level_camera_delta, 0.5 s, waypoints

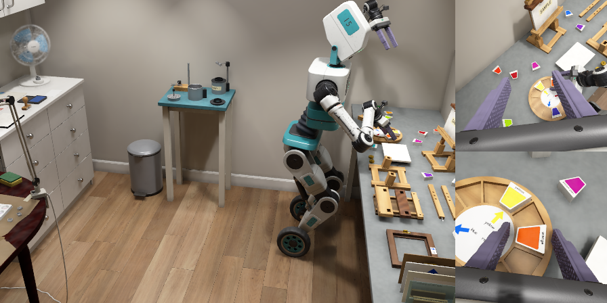R 943 1157 2512, 62 76 22, 33 0 -94, 70. L 924 685 2680, 43 76 -48, -74 0 -67, 70. Base. Camera 1958, 1 45 89, 100 -1 0

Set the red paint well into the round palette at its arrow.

R533464513498484503500 B500500500
